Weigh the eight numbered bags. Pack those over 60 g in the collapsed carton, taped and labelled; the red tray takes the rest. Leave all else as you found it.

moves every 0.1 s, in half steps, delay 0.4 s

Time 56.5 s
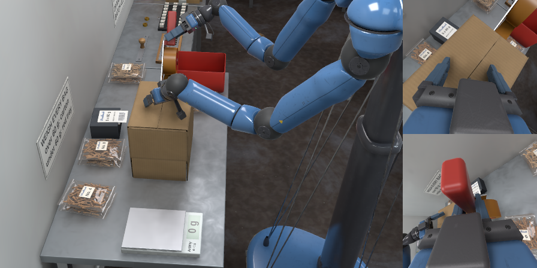C540 R469739683416548473507557582026e572736646 L465763614469571563590500544090e552727537

R495492461512500499500
R495502461514500499500
R496500455516500499500
R495498447518500498500
R491496441518500498500 L502518500
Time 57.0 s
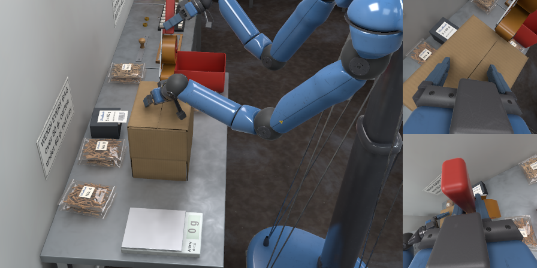C540 R468724675417552480507546589026e569736644 L465763614469571563590500544090e552727537

R491496443518498498500
R493500465
R495506490
hold
hold
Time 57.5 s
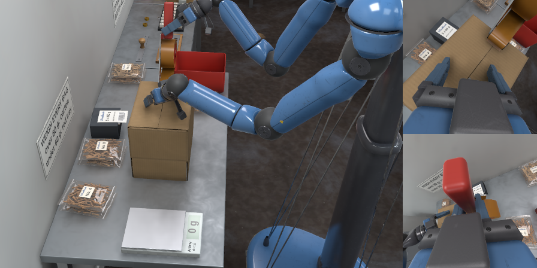C540 R468722662417554487507534594026e570738637 L465763614469571563590500544090e552727538

L508484479502492502460
L516454455509482509460
L527458440522466520460
L544484432532452529460
L555496429535444533470
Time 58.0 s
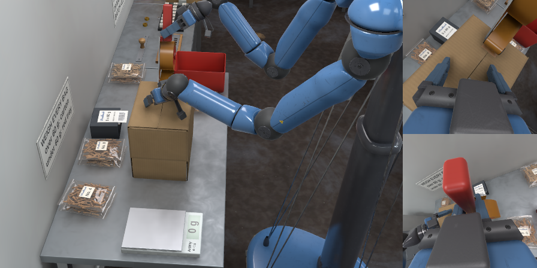C540 R467721657417555488507531595026e570738635 L465763614469571563590500544090e552727538

L553496428535444533500
L543510444530456529500
R498506500506500499500 L532526461522470522500
R495504471512500497500 L518540480513484511500
R492500435518500498500 L507546495
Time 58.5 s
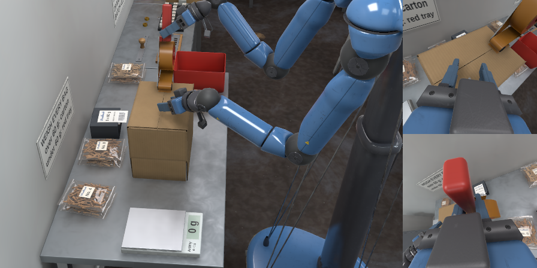C540 R467721657417555488507531595026e570738635 L474757598435549559569504573050e579741523

R492498409522500498500 L500530500
R491496401524500496500 L503528494
R487496398526500496500 L501528494
R485498398524500498500 L496528496497500494500
R485500400522498498500 L496528498
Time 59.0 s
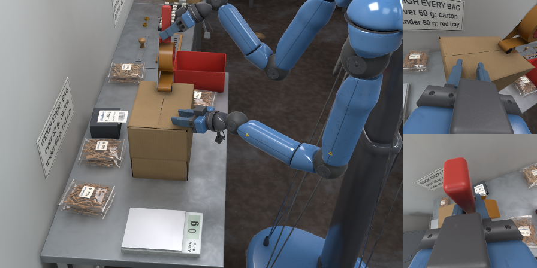C540 R466720650417556491507526596026e571739631 L481762589416526547549499587036e595744514

R485502400522498496500
R485504398522500496500
R487504396522500496500
R487506396522498498500
R485508396520498498500
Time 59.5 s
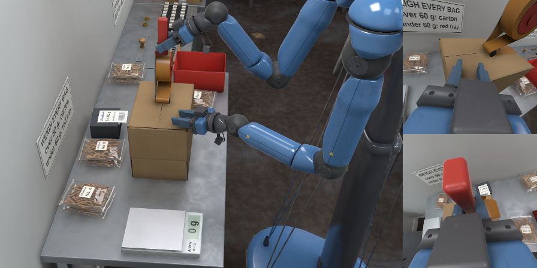C540 R465716623418557503508505600026e569739620 L481762588415523548549500587036e595744514

R485510396520500496500
R485512396520500496500
R485512394518500498500
R487512400516500497500
R490512435510498497500
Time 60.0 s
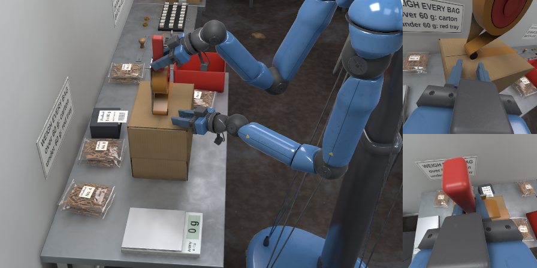C540 R463715595419557515508484598026e564737607 L481762589415523548549500587036e595744514

R492510475
hold
R494508503498500500500
hold
R494510501
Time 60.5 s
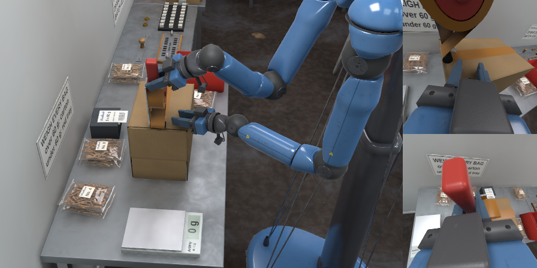C540 R461716570420554525508467594026e560731593 L481762588415523548549499587036e595744514

R492510495502500498500
R491510461518500498500
R487514421535500495500
R485522398545500494500
R487528396549500496500
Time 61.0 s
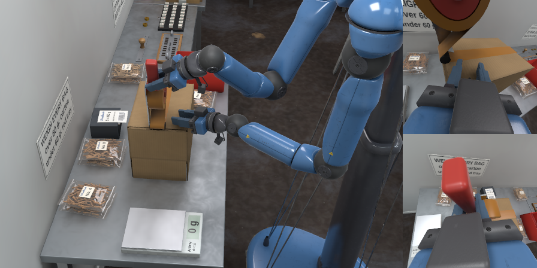C540 R461716570420554525507468594026e560731593 L481762589415523548549500587036e595744514

R492542413547500496500
R494552437543500496500
R497548468532498497500
R497536492522498498500
R497524506514500497500
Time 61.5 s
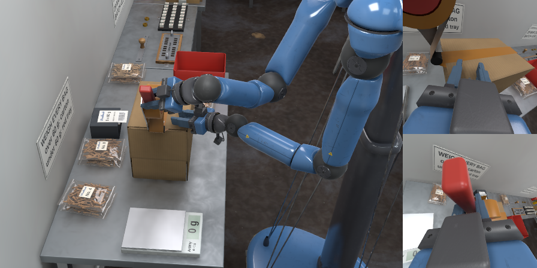C540 R459720550422546542506439579026e557723578 L481762589415523548549499587036e595744514

R497516512508500499500
R497528512506500499500
R497544512
R497552510
R497552510
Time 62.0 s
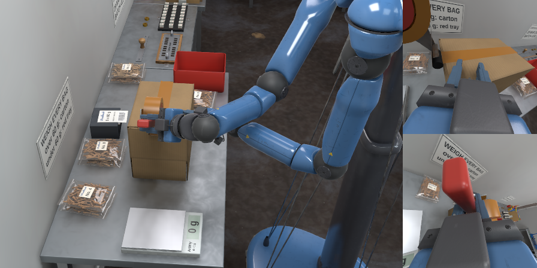C540 R459731541422535552505421561026e556717571 L481762589415523548549500587036e595744514

R497534510
hold
hold
hold
R500488526494502499500
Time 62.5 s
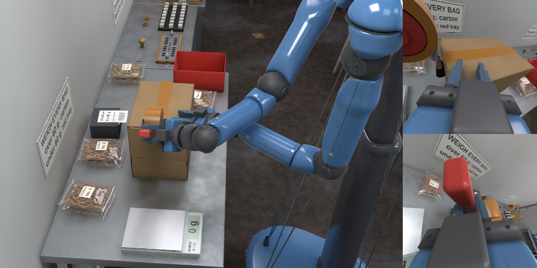C540 R459742542422535552505421561026e557718572 L481762588415523548549499587036e595744514

R500474544480502500500
R501468554472500501500
R501470556474502504500
R501482538486502503500
hold
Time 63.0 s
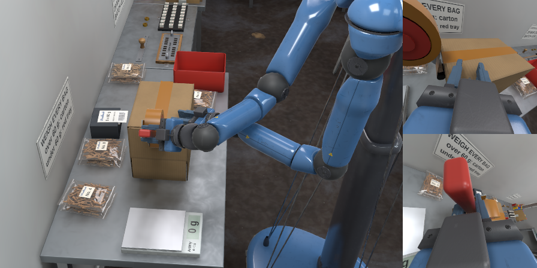C540 R459742544422539549505425566026e557720573 L481762588415523548549499587036e595744514

hold
hold
R493494487508500499500 L500514500
R493478471506500499500 L502502500
R496440480494500499500 L504488500
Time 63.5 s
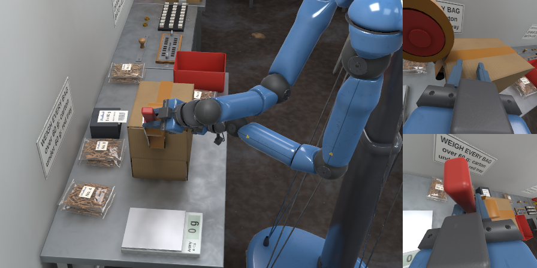C540 R460737552421546541506440580026e561727583 L481762588415523548549499587036e595744514

R500410504484500501500 L506476497
R505400535478500502500 L517476491
R509408559478500504500 L525482488
R509420575478500504500 L527490488
R508432585476500502500 L527496486
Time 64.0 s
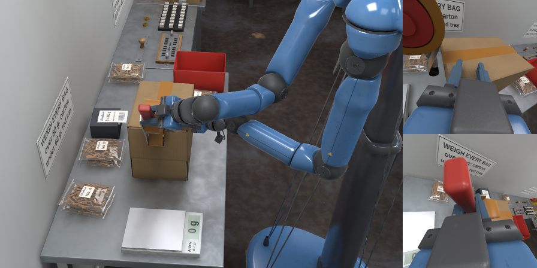C540 R458729548422548540506441581026e559724579 L481760588416527547549499587036e596744514

R506456595476500502500 L525498486
R507476603478502504500 L526500484
R509488605478502502500 L526500484
R511488605476500502500 L530500485
R510486607476500504500 L530498485
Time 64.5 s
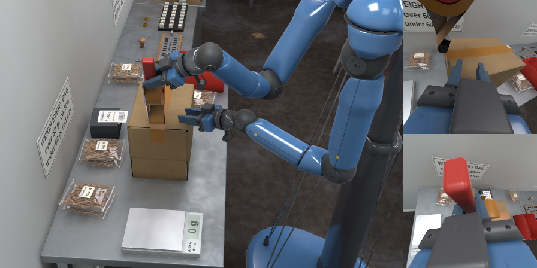C540 R460707566421555527506463593026e556726586 L488757584416527547549499587036e601744510

R509488601474506502500 L527496486
R505498573460524496500 L521496492
R504508543444544493500 L512494497
R506518541438554492500 L510496497
R511526555438556492500 L510494497
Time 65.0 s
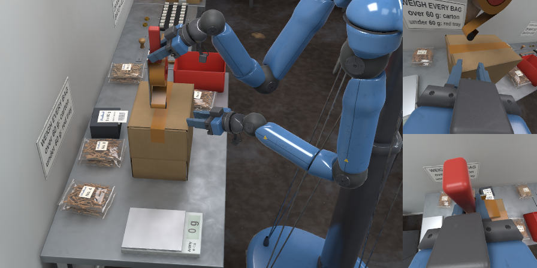C540 R462704595420558514507487599026e556732603 L495757580416527547549499587036e607743505

R520534572438558492500 L510492499
R524540587438558492500 L512492503
R528546595438560494500 L514494503
R527550597438562494500 L512494503
R527554597440562493500 L512494501
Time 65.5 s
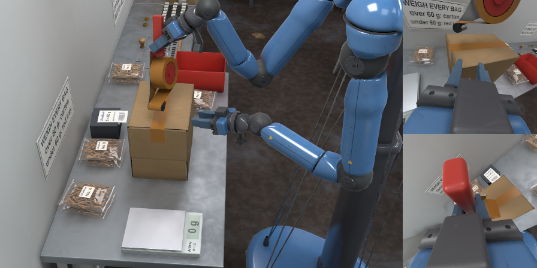C540 R464709611429570511548536580026e553731611 L498755579416527547549499587036e610743502

R525558597440562493500 L510494497
R525562597440564495500 L510494497
R526566595442564495500 L510492499
R524568591444564495500 L512492501
R522570586442566495500 L512492501
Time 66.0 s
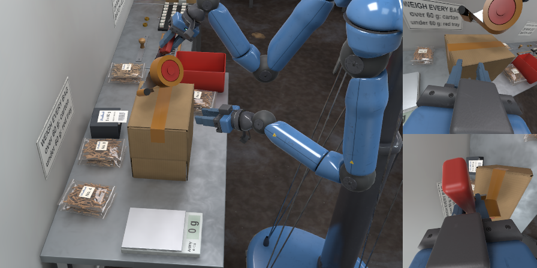C540 R471723637439579505579560511026e559735624 L501754580416527547549499587036e611743501

R519574580442566495500 L512494499
R514576572444566495500 L510494499
R510576563446566495500 L510494499
R509580557448562497500 L510492499
R503594551464542499500 L512492499
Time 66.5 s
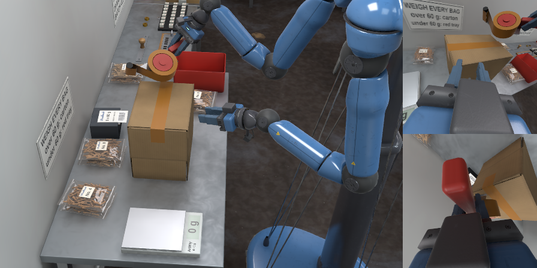C540 R477743662444583496563540434026e569738633 L504752580416527547549499587036e613742499

R498608542482522498500 L512492499
R492618525 L512494499
R485612509498500502500 L510494499
R490568499500498502500
R496518496
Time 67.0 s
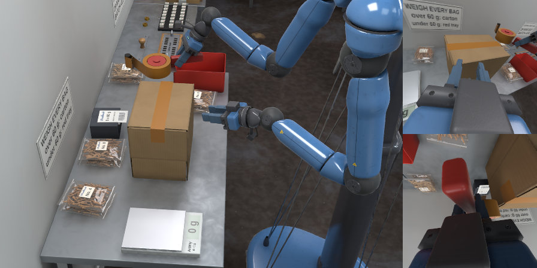C540 R478767679444582490520502402026e573739638 L507750580416527547549499587036e614742497

hold
hold
hold
hold
R500496500498500504500
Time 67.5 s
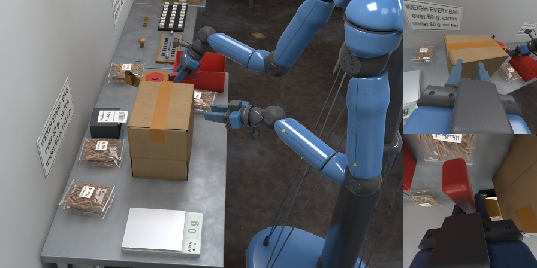C540 R476787681445583490518500402026e573738639 L508750580416528547549499587036e614741496

R500494500
hold
hold
hold
B502498499
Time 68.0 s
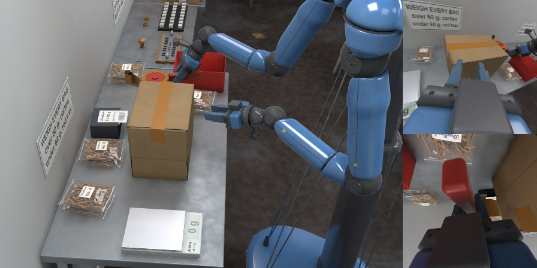C540 R476787681444582490518500402026e573738639 L508749580416527547549499587036e614741496

B507492498
B515483496
B523475493
B529468491
B532464490
R498502504 B533462490
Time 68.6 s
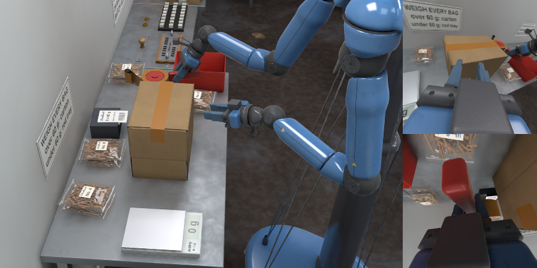C540 R476786683444582490518500402026e572738640 L507749581416527547549499587036e613741497

B533463490
B530466491
B525471493
R504492496500500504500 B519478494
B513486496
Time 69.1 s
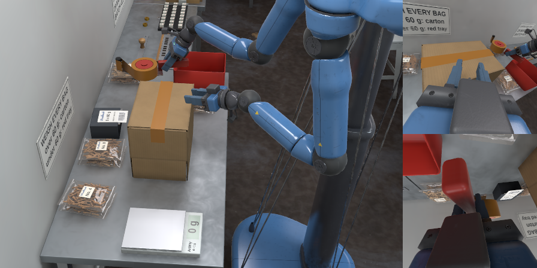C540 R462787708444582492514500401026e559738659 L490750606418528550552499585036e595741515

R504492494
hold
hold
hold
hold
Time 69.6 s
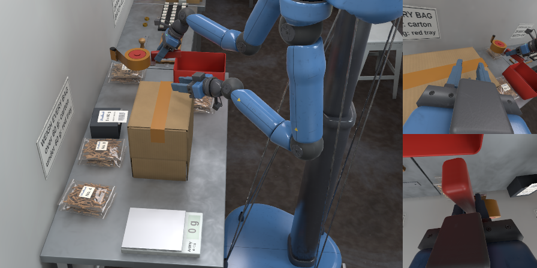C540 R455787725443582493512500401026e549738675 L480750622419528552554500584036e581741530

hold
hold
hold
hold
hold
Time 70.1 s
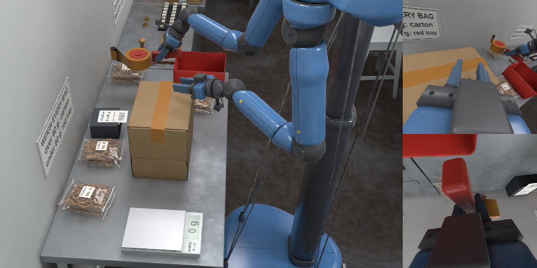C540 R456786722443582493512500401026e550738675 L482749619419527552554499584036e582741530

R499530466489500482500
R490566436479500465500
R462572429487500476500
R442564436498500496500
R435566446509498522500
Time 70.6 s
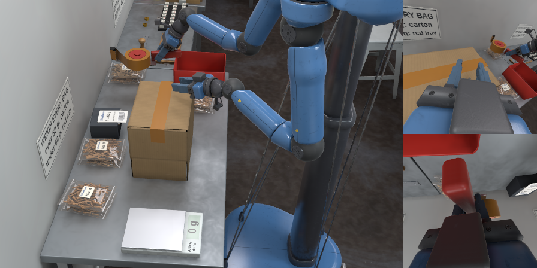C540 R455787723445583492512499401026e549738675 L481749620419527552554499584036e581741530

R445570460517498540500
R473560479511500532500
R496546496
R500538504
R500538502
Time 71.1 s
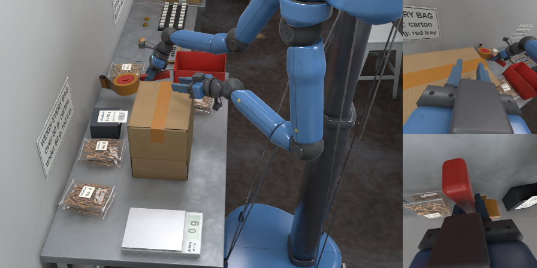C540 R442808706451586490512495401026e539735674 L480750620419528552554499584036e581741530

R500528500
R500520500502500500532
R500508500
hold
hold
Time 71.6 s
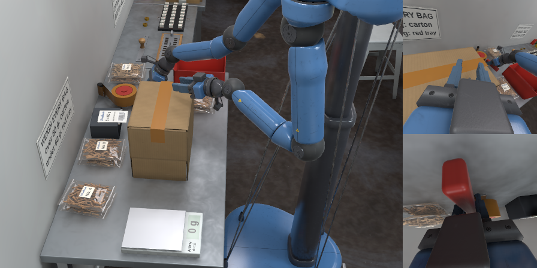C540 R441822704443582493512500401026e535733675 L481749620419527552554499584036e581741530

hold
hold
R500500500
hold
hold
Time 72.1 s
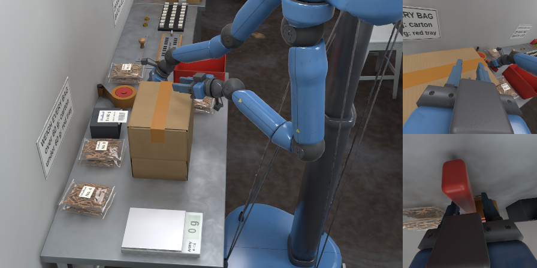C540 R441823704443582493512501401058e533732676 L481749620419527552554499584036e581741530

hold
hold
hold
hold
R514476502
R528448505
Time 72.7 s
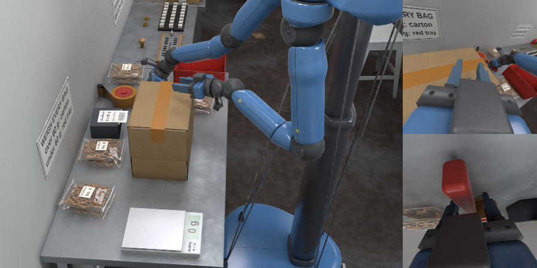C540 R441823704443582493512500401058e533732676 L481749620419527552554499584036e581741530

R538434503
R542424503
R540428501502494500536 L502500494500502500540
R528456489508472500500 L501502482500510498540
R515482478514454498500 L497502468500516498540
R509492474516446500500 L497498462500516500540
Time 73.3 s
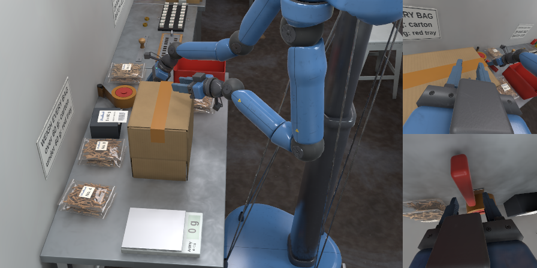C540 R445814705443582493512501401058e543737672 L481749620419527552554499584036e581741530

R509492472514446502500 L497498462500516500540
R511490472514446504500 L497498464500516500534
R513488472514446506500 L495498464500516500500
R515486466516436508500 L493496458500520498500
R517484458518422514500 L489496450502524498500
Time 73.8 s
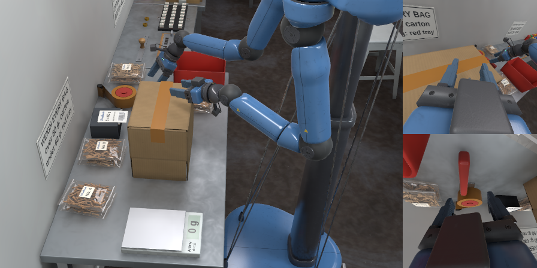C540 R452804701446583485540509409087e550740669 L481750614425528559562499579060e588740530

R517480454515416520500 L488496446502524500500
R517480452513418524500 L486496444502524500500
R517480452513418530500 L484498444502524500500
R519478453511418534500 L484502444502524500500
R519478455509420538500 L482506443502524500500
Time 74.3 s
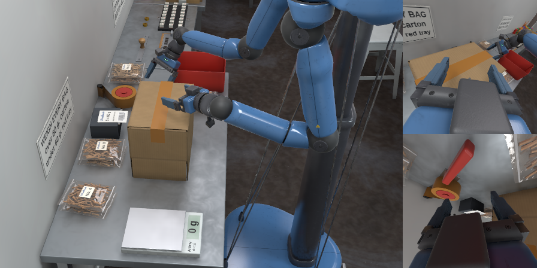C540 R456800692454583467582526450094e550740669 L479749602437529572575497566094e593740540

R519478455507424542500 L482508445502524500500
R519480457505426546500 L481514447500524500500
R517480456503428548500 L481518447500524500500
R517480458501430552500 L479524449502526500500
R517482460500432556500 L481530453502526500500
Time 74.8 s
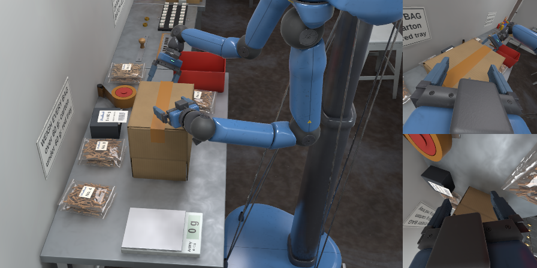C540 R461794680465576445581554522094e549739670 L475749587455526585588497548094e580743549

R515484462498436560500 L483538460502526500500
R515486464496438564500 L485546466502526500500
R515488466494442566500 L487552476502526502500
R513490468492444568500 L491556482500524502500
R511494472490448572500 L494560490500522502500
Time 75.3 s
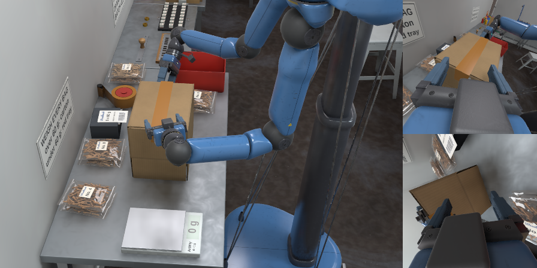C540 R466789668475563426519578560094e548739670 L470755573476524594597497525094e559744544

R511496476490452574500 L496562496500520502500
R511500478488458576500 L496564502498514500500
R507504480486460578500 L498562506498508500500
R506506484486464580500 L500562510
R504508490486470576500 L500560512
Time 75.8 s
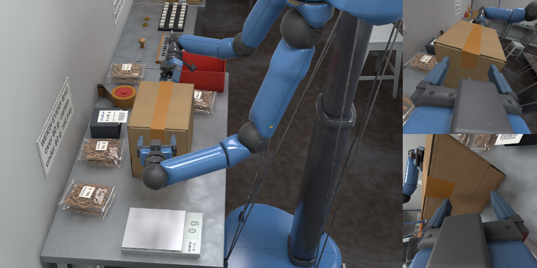C540 R470786659485545412439566544094e544738672 L466769566499522598600498502094e540740537

R502508494491482550500 L502538510500500502500
R500502498497492520500 L502514504
R502500500 L500502500498500500500
hold
hold
